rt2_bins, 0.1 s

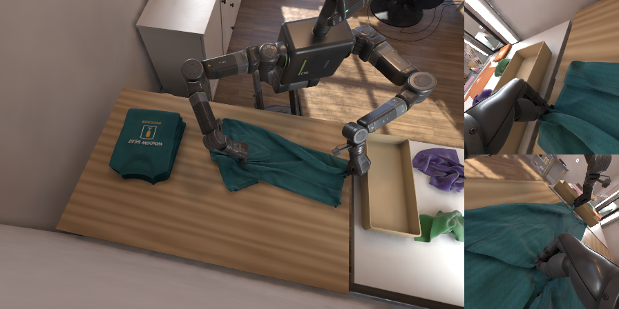R 362 -413 21, 0 4 -100, 20 98 4, 0, tips 13 43 124, 21 48 125, 4 51 126, -13 47 122, -28 49 109. L 572 37 52, 0 0 -100, -94 -35 0, 0, tips 12 -48 123, 22 -47 125, 1 -51 127, -13 -47 122, -28 -49 110. Base. Camera 805 -544 1070, -39 8 -92, 22 97 -1

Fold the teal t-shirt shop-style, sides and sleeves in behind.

0 128 128 128 128 128 128 255 128 128 128 128 128 128 128 128 128 128 128 128 128 128 128 128 128 128 128 128 128 255 128 128 128 128 128 128 128 128 128 128 128 128 128 128 128 128 128 128
